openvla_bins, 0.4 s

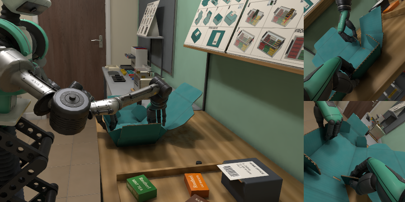R 6 110 1035, 5 95 30, -18 -29 94, 0, tips 16 39 123, 23 50 124, 5 53 125, -12 55 121, -28 51 109. L -179 121 1108, 22 93 31, -98 20 7, 0, tips 15 -40 123, 22 -55 125, 5 -51 126, -12 -45 120, -28 -50 109. Base. Camera 459, 3 -96 -28

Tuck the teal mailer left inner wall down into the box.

114 134 125 141 140 87 0 128 128 128 128 128 128 128 128 128 128 129 128 128 128 128 133 127 129 121 101 154 0 128 128 128 128 127 129 128 128 128 128 128 128 128 128 128 128 128 128
